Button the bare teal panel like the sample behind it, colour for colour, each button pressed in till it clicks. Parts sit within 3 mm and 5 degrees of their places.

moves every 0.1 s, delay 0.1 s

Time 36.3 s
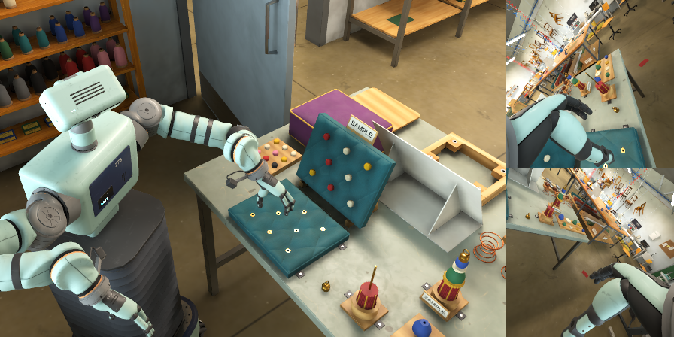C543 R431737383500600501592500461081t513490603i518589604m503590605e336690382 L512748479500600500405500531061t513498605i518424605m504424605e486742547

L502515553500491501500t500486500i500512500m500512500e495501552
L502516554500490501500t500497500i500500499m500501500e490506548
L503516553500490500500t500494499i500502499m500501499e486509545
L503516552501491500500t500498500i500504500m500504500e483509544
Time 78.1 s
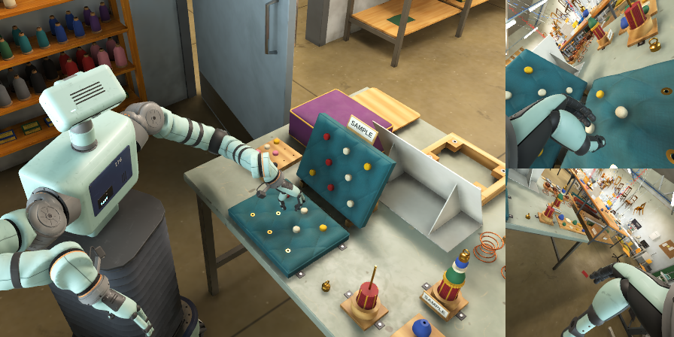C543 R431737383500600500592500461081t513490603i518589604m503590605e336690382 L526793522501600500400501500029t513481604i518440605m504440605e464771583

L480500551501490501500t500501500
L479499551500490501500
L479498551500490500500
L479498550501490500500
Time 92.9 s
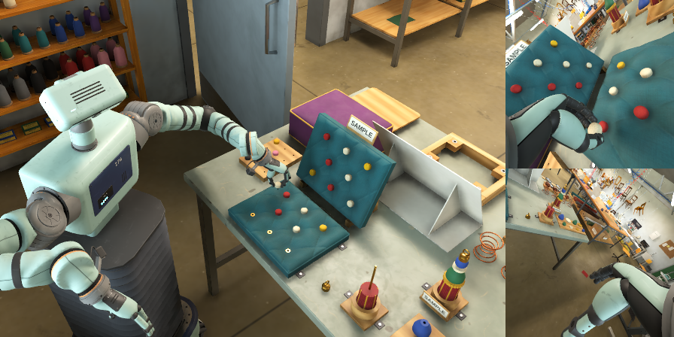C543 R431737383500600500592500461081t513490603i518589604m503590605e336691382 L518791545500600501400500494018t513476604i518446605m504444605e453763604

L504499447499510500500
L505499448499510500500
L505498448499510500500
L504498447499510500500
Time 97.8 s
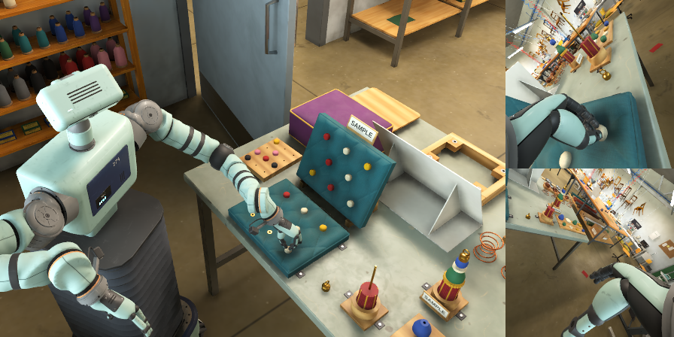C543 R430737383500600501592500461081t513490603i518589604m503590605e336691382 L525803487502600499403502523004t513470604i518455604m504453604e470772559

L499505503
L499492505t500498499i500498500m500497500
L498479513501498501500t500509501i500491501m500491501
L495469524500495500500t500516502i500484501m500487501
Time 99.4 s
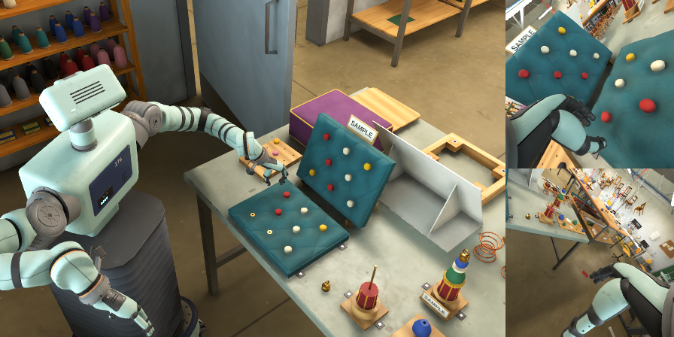C543 R431737383500600500592500461081t513490603i518589604m503590605e336690382 L515793552500600500402500480031t513482605i518439605m503439606e449766605

L492499553500490500500
L492499553500490500500
L492500553501490500500
L492501552501491500500
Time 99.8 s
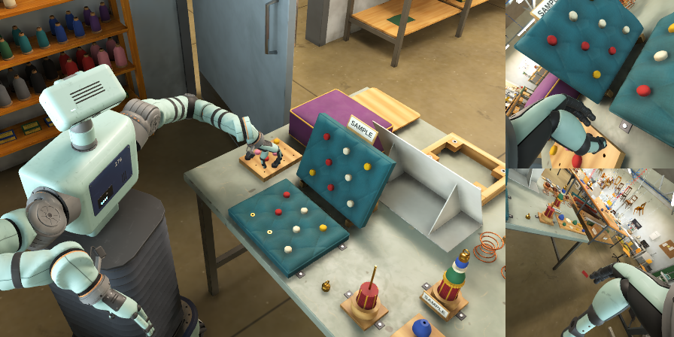C543 R431737383500600500592500461081t513490603i518589604m503590605e336691382 L512793575500600499406500466031t513482605i518439605m503439606e436759617

L493504547501493500500
L494507541
L495511529
L497513517
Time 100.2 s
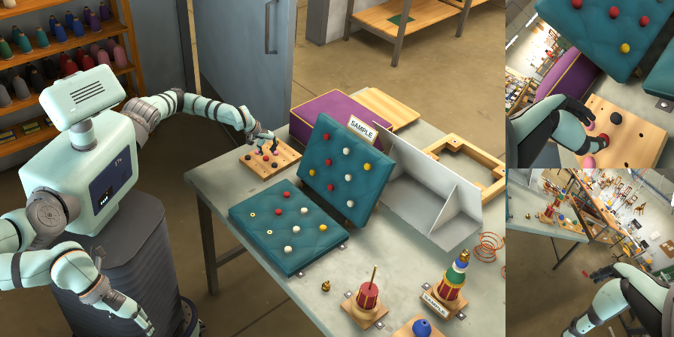C543 R431737383500600500592500461081t513490603i518589604m503590605e336691382 L509796595500600500409500459031t513482605i518439605m503439606e424757622

L498508508
hold
hold
hold
hold
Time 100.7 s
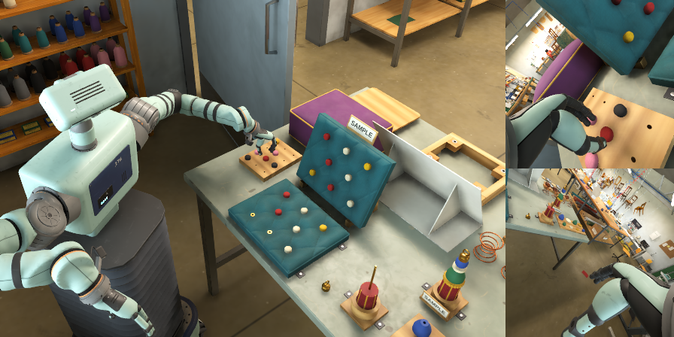C543 R432737383500600500592500461081t513490603i518589604m503590605e336691382 L509799598500600500409500459031t513482605i518439605m503439606e420758622

hold
L499499498
hold
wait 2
L499507500
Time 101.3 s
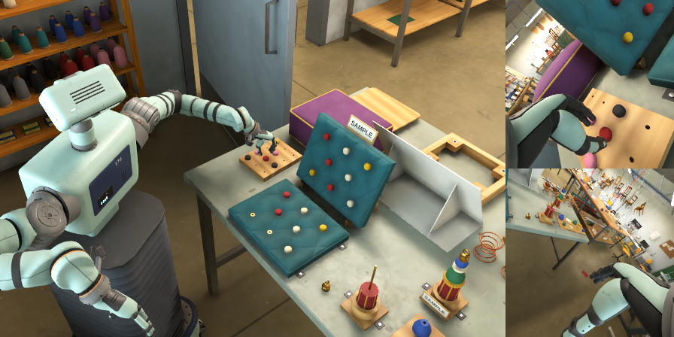C543 R431737383500600500592500461081t513490603i518589604m503590605e336691382 L509799597500600500409500459031t513482605i518439605m503439606e420758622

L499514500
L499515500
L499512500t500495500i500503500m500503500
L499508500t500493500i500506500m500506500
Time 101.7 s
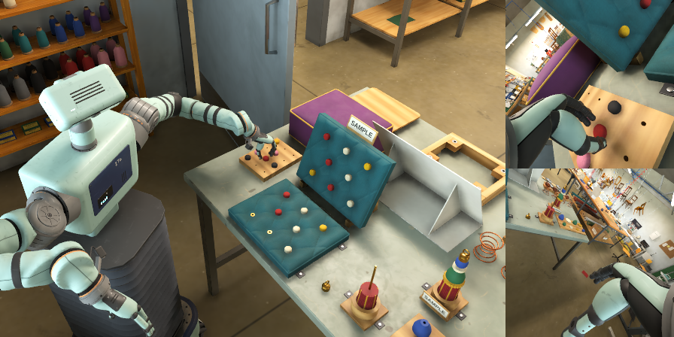C543 R431737383500600500592500461081t513490603i518589604m503590605e336691382 L509804597500600500409500459031t513482605i518439605m503439606e420761621

L499503501
Lt500494500i500506500m500506500
L499500500t500497499i500502499m500501499
Lt500493498i500504499m500502499
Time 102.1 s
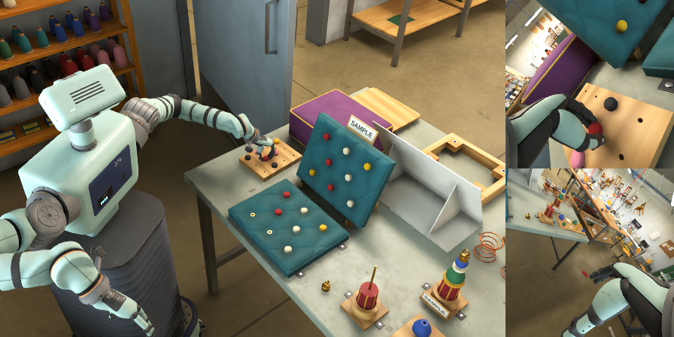C543 R431737383500600500592500461081t513490603i518589604m503590605e336691382 L508807597500600500409500459021t513477605i518444606m503444606e419762620

Lt501490497i500506498m500503498
hold
Lm500504499
Li499506498
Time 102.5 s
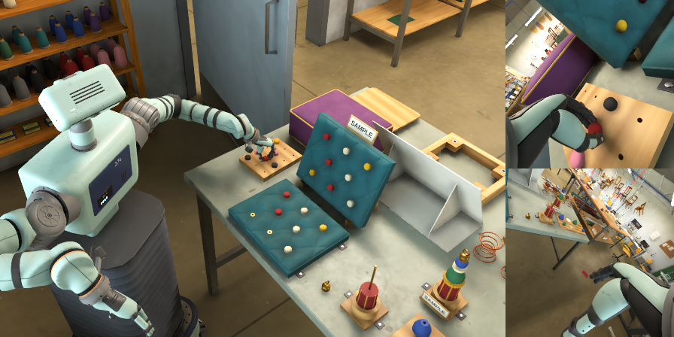C543 R431737383500600500592500461081t513490603i518589604m503590605e336691382 L508807597500600500409500459018t513475604i518445605m503445605e420762620

L499495501
L499490501
L499485500t500494498i500504499m500503499
L499481499
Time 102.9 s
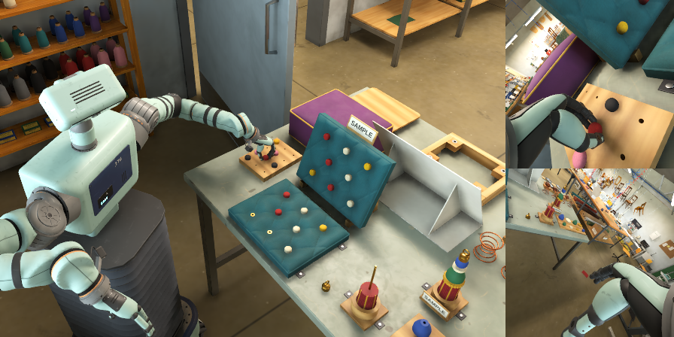C543 R432737383500600500592500461081t513490603i518589604m503590605e336691382 L508805597500600500409500459018t513475604i518445605m503445605e420761621

L499476494500501500500
L499472487500503500500
L500476474500506500500
L500483462500509500500
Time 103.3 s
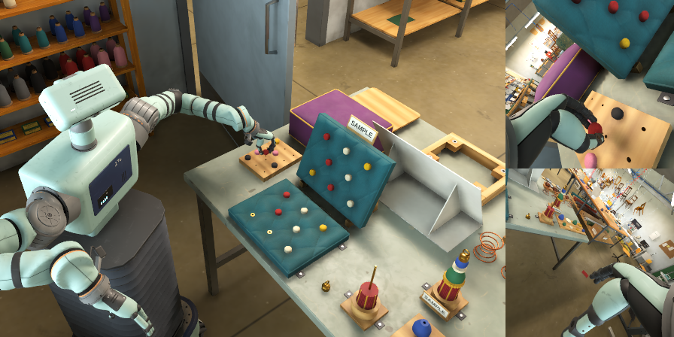C543 R431737383500600500592500461081t513490603i518589604m503590605e336691382 L508797595500600500408500460018t513476604i518445605m503445605e422757622

L500490453500510500500
L500496449499511500500t500492498i499505499e526505489
L499498448499511500500t500491498e527509486
L499498448499511500500t501490498m501504499e529510483
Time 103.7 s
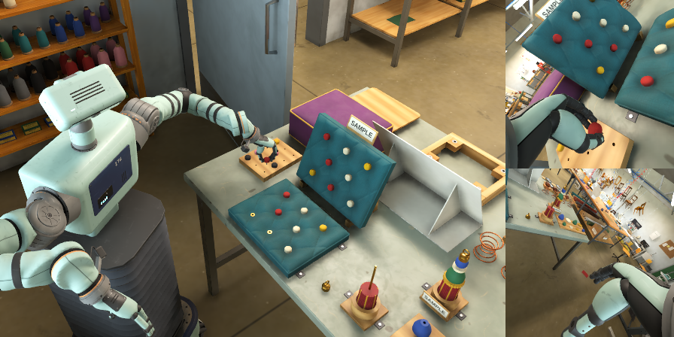C543 R431737383500600500592500461081t513490603i518589604m503590605e336691382 L509791578500600501404501472018t513476604i518445605m503445605e432756620

L500498448499511500500i500506499e530511479
L500498448499511500500e529513476
L499499448500511500500i500506498
L499499448500511500500
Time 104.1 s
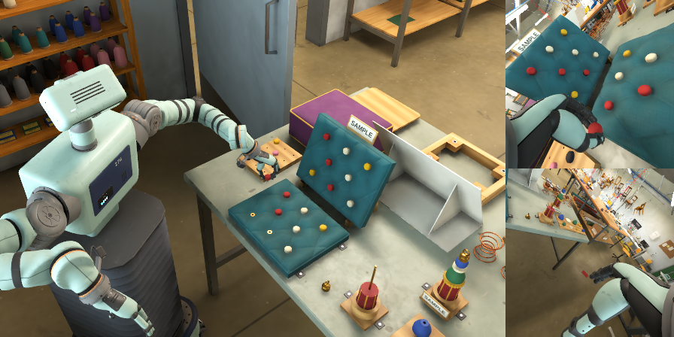C543 R431737383500600500592500461081t513490603i518589604m503590605e336691382 L509791552500600500400500491018t513475604i518445606m504445606e445761611

L500498448499511500500
L500499448499511501500
L500500448499511500500
L499501449499510500500
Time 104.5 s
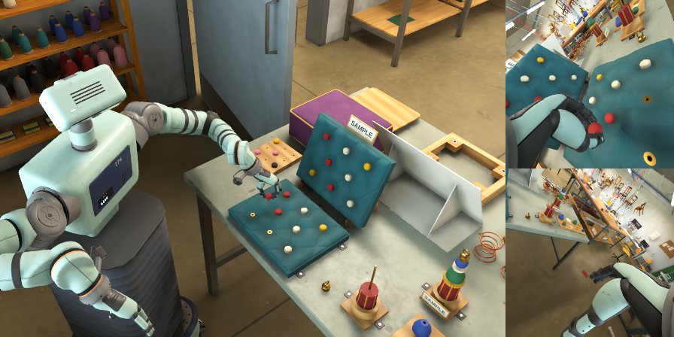C543 R431737383500600500592500461081t513490603i518589604m503590605e336691382 L510791529500600501400500507018t513475605i518446605m504445605e457767596

L499504455499506500500
L499508464
L499511478
L499511490
